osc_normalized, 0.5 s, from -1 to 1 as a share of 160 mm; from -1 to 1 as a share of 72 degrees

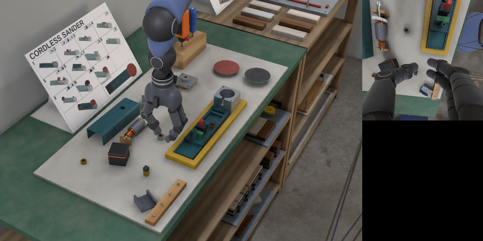R 723 2 139, 0 0 -100, -97 26 0, 20, tips 0 -22 177, 15 20 178, -15 21 178. Base. Camera 438 1167 1158, 15 -76 -63, -98 -19 0

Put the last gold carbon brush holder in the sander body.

[0.242, 0.303, -0.344, 0.000, 0.004, 0.209, 0.74, 0.000, 0.000, 0.000, 0.000, 0.000, 0.000, 0.000, 0.000, 0.000, 0.000, 0.000, 0.000]
